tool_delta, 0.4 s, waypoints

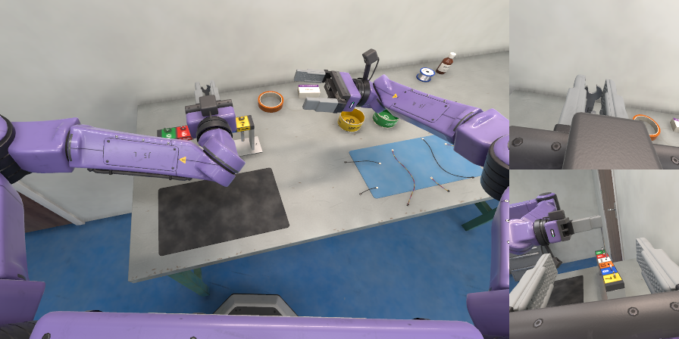R 119 375 478, -98 -16 -11, -11 0 99, 94. L -111 358 456, -22 0 97, 97 0 22, 22. Camera 600, 0 83 55, 100 0 0

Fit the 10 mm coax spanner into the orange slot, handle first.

R500500500 L453499503500500500479
